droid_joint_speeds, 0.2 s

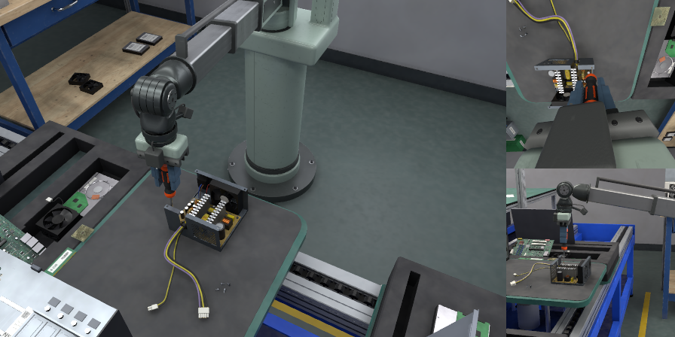R joints -11 101 214 250 -1 -97 1, 994 187 183, 7 -1 -100, 17 -99 2, 27. Camera 1458 640 855, -62 -32 -72, -46 89 -1

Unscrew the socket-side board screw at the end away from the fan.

[0.00, 0.00, 0.005, 0.002, 0.01, -0.03, -1.92, 1.00]
